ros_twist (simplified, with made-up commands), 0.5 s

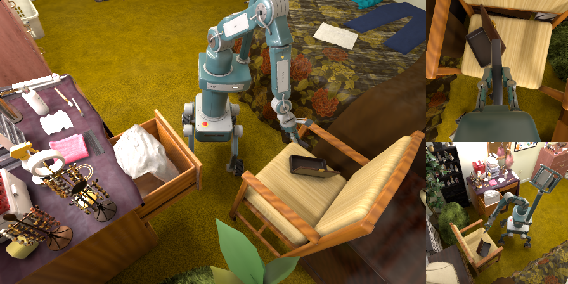R 494 349 793, 33 55 -77, 81 -58 -7, 18. Base. Camera 1072 -127 1583, -58 8 -81, 5 100 7

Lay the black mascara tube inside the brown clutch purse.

twist: {linear: {x: -0.025, y: 0.165, z: -0.176}, angular: {x: -0.02, y: 0.02, z: 0.41}}
gripper: {position: 0.012}
cmd_vel: {linear: {x: 0.000, y: 0.000}, angular: {z: 0.000}}
